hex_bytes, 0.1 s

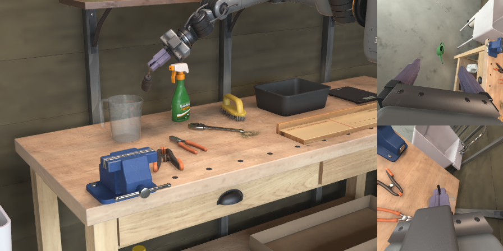R -117 373 1766, -75 59 -30, -66 -66 36, 5. L 488 290 1031, -56 81 -18, -55 -20 81, 94. Base. Camera 653, 0 31 95, 100 0 0

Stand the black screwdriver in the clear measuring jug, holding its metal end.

81F89E8227CD8498D6FFF800800800800800800000800800800
